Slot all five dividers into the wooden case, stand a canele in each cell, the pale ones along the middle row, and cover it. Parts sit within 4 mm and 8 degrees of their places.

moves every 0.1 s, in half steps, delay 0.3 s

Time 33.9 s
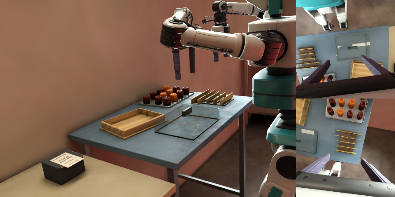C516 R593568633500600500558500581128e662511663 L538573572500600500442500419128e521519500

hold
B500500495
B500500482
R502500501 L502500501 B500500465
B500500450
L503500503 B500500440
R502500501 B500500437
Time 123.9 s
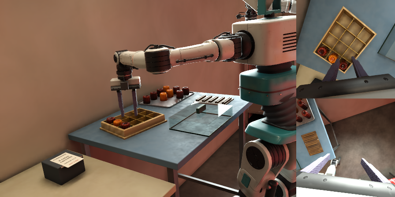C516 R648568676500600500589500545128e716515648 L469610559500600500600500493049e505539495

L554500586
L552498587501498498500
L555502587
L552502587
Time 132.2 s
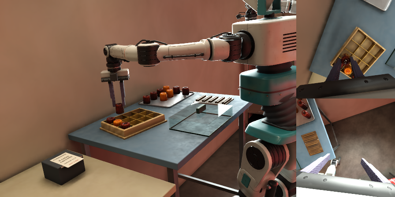C516 R648568676500600500589500545128e716515648 L455604582500600499600500493036e498537521

L502546501
L500538503502500501500
L500526500
L501518498
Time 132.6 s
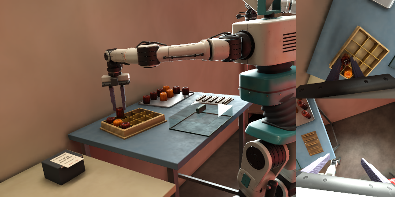C516 R648568676500600500589500545128e716515648 L455611582500600499600500493036e498539521

L500508500
hold
hold
hold
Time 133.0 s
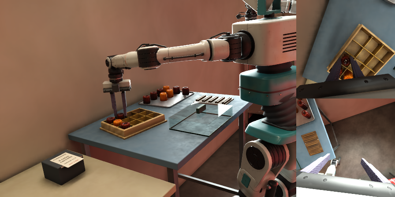C516 R648568676500600500589500545128e716515648 L455618583500600500600500493036e498540521

L500500500500500500514
hold
hold
hold
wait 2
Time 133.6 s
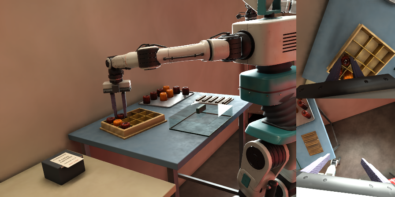C516 R648568676500600500589500545128e716515648 L455618583500600500600500493036e498540521

L500494500
L500484500
L498466499
L500444500
L504426498
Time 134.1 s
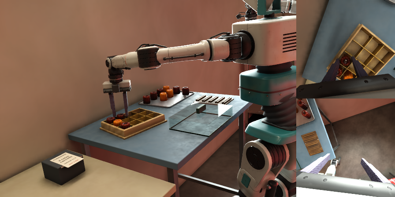C516 R648568676500600500589500545128e716515648 L455617583500600500600500493050e498540521

L509412495
L526416488
L549432478
L569454469
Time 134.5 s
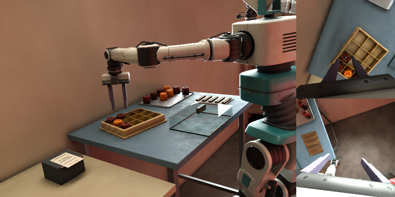C516 R648568676500600500589500545128e716515648 L456606583500600500600500493050e498538520

L581478461
L583494462
L578502466
L561504473
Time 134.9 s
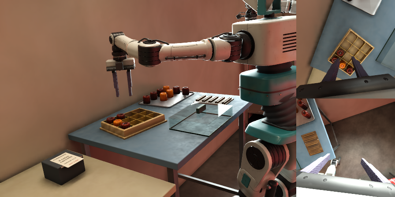C516 R648568676500600500589500545128e716515648 L465590578499600500600501493050e499536512

L540502483
L520502491
L508502496
hold
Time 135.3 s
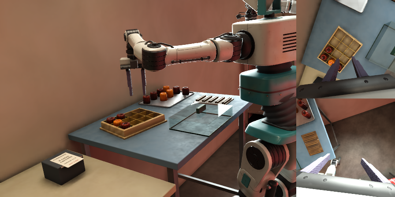C516 R648568676500600500589500545128e716515648 L482590570499600500600502493050e503538500

hold
hold
B500500505
B500500512
B500500521
